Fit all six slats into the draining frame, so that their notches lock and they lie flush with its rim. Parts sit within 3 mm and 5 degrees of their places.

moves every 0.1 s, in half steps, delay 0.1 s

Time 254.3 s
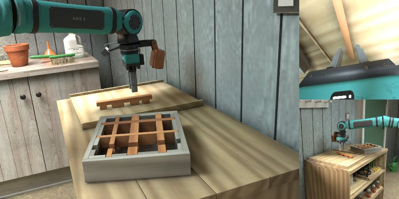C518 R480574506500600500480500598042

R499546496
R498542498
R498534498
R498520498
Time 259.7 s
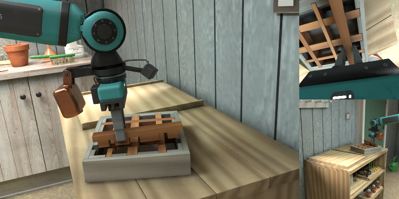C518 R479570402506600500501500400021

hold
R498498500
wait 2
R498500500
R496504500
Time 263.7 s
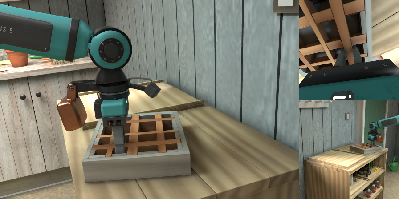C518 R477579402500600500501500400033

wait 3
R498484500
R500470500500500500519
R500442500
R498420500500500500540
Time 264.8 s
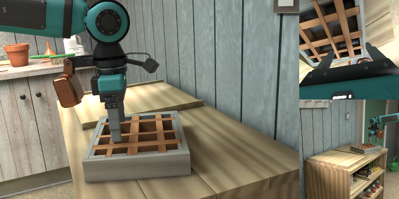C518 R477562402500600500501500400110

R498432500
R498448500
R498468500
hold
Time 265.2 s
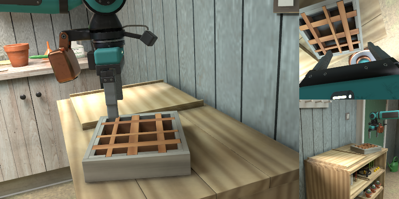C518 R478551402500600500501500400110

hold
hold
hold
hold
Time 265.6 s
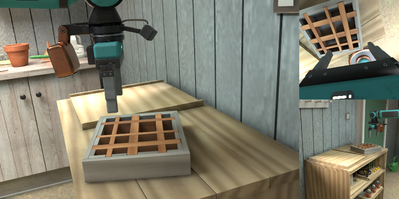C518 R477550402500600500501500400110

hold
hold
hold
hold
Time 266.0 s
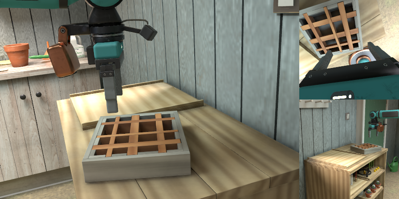C518 R477550402500600500501500400110

hold
hold
hold
hold
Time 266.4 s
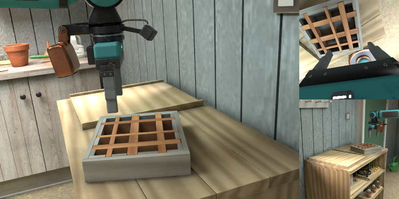C518 R477550402500600500501500400110

done
